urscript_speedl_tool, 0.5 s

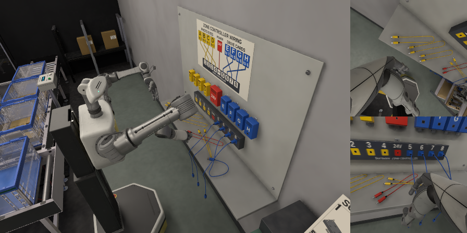R -38 1002 1072, 6 87 49, 100 -2 -9, 24, tips 15 22 124, 17 78 124, 7 47 80, -10 43 71. L -250 866 1448, 11 38 -92, -24 -89 -40, 104, tips 9 10 133, 25 -112 135, 6 -113 135, -11 -113 131. Base. Camera 1856, -6 60 80, 100 10 0

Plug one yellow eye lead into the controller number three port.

speedl(in_tool([0.096, 0.114, 0.107, 0.17, -0.06, -0.27]), a=5) # right
rq_move(176) # right
set_thumb([-0.001, -0.007, -0.002]) # right
set_index([-0.002, 0.007, 0.000]) # right
set_middle([0.000, 0.000, 0.000]) # right
set_ring([0.000, 0.000, 0.000]) # right
speedl(in_tool([0.000, 0.000, 0.000, 0.00, 0.00, 0.00]), a=5) # left
rq_move(0) # left
set_thumb([0.000, 0.000, 0.000]) # left
set_index([0.000, 0.000, 0.000]) # left
set_middle([0.000, 0.000, 0.000]) # left
set_ring([0.000, 0.000, 0.000]) # left
set_base([0.000, 0.000, 0.000])
